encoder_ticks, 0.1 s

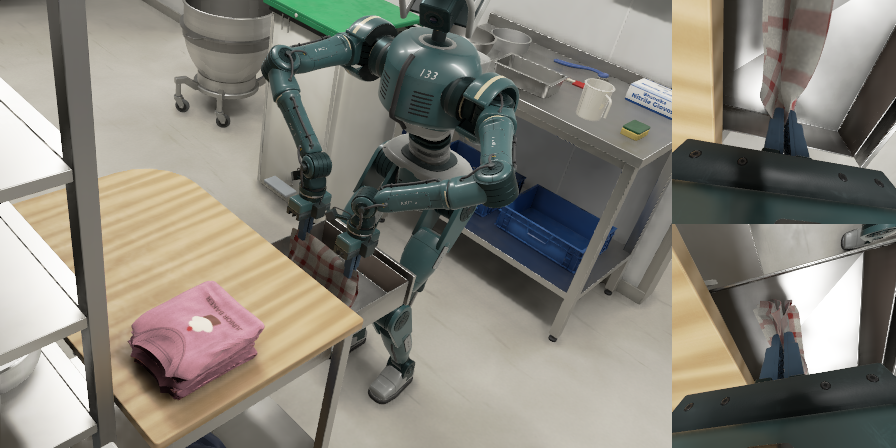R joints 91 4 -120 83 92 -60 -11, 448 18 816, 5 1 -100, -100 0 -5, 3. L joints 86 41 -115 102 78 -63 -25, 443 190 807, 5 0 -100, -100 -2 -5, 4. Torso joints 398. Base. Camera 1490 1016 1892, -62 -53 -58, -72 68 14
3087,2096,682,2997,3094,1371,1925,3,3030,2519,742,3204,2940,1335,1763,4,398,0,0,2048

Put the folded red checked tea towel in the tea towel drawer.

3077,2095,672,3021,3075,1380,1956,0,3015,2527,733,3226,2916,1346,1785,1,398,0,0,2048
